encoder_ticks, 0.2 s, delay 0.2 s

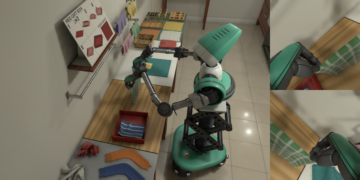R joints 71 34 -50 93 46 -86 34, 607 -140 217, -1 -2 -100, 99 14 -1, 0, tips 15 42 125, 21 52 126, 5 51 126, -13 47 121, -28 49 109. L joints 71 24 -50 90 40 -89 38, 608 75 217, -1 0 -100, -99 13 1, 0, tips 15 -40 125, 22 -51 126, 6 -50 126, -13 -47 122, -28 -49 109. Torso joints 256. Base. Camera 209 1222 1303, 22 -70 -68, -97 -26 -6
2859,2438,1483,3110,2573,1067,2438,0,15,42,125,21,52,126,5,51,126,-13,47,121,-28,49,109,2861,2321,1481,3070,2500,1036,2481,0,15,-40,125,22,-51,126,6,-50,126,-13,-47,122,-28,-49,109,256,0,0,2048

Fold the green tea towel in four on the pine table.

2864,2433,1484,3099,2572,1069,2432,0,21,86,96,19,26,112,5,38,118,-13,48,121,-28,49,109,2867,2317,1482,3059,2500,1040,2476,0,21,-84,97,18,-26,113,5,-37,118,-13,-46,122,-28,-48,109,256,0,0,2048
